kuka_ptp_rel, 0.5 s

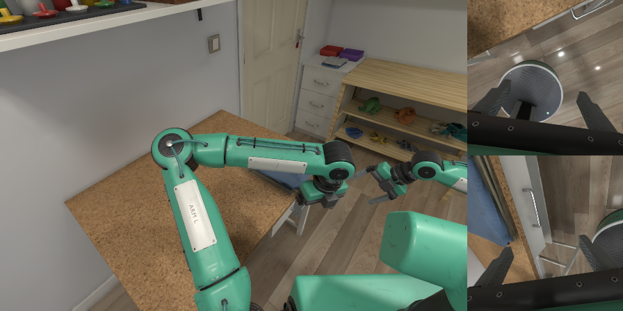R joints 87 65 -81 122 98 -60 94, 529 -196 890, 25 54 -80, -55 -61 -57, 100. L joints 118 25 -89 123 113 -89 112, 386 36 985, 9 3 -100, 24 -97 -1, 100. Torso joints 471. Base. Camera -14 247 1555, 75 3 -66, 0 -100 -4

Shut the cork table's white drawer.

END
